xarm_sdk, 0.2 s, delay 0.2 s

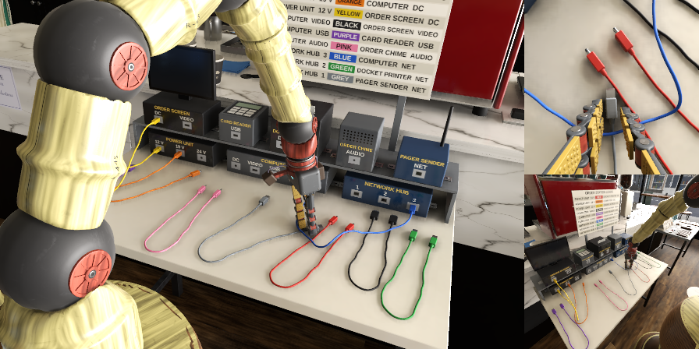R 640 98 24, 17 -9 -98, -46 -89 0, 24. Base. Camera -83 -434 682, 62 60 -51, 71 -70 3
arm.set_servo_cartesian([640.0, 98.3, 24.1, 179.7, -11.0, -27.1])
arm.set_gripper_position(153)
base.move(0.0, 0.0, 0.0)

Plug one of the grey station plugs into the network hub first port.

arm.set_servo_cartesian([640.0, 98.4, 23.5, 179.7, -11.0, -27.1])
arm.set_gripper_position(0)
